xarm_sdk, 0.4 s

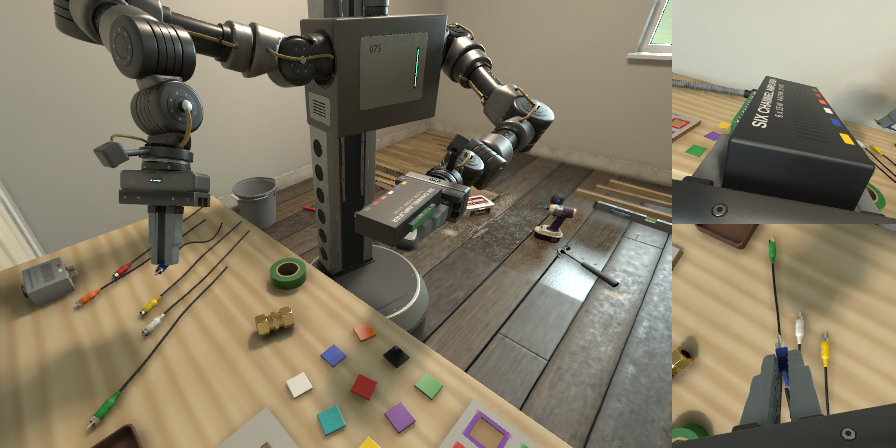R 404 -638 98, 40 -31 -86, -61 -79 1, 10. L 555 -326 127, 34 -94 0, -94 -34 1, 60. Camera 867 -621 389, -73 43 -53, 52 85 -3
right.set_servo_cartesian([404.4, -638.0, 97.9, 179.5, -30.3, -37.3])
right.set_gripper_position(74)
left.set_servo_cartesian([554.8, -325.6, 127.1, 102.8, -89.4, 7.2])
left.set_gripper_position(462)

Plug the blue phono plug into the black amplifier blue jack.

right.set_servo_cartesian([425.5, -537.8, 141.6, 180.0, -30.0, -21.4])
right.set_gripper_position(0)
left.set_servo_cartesian([554.6, -325.2, 127.4, 89.4, -89.5, 20.7])
left.set_gripper_position(385)
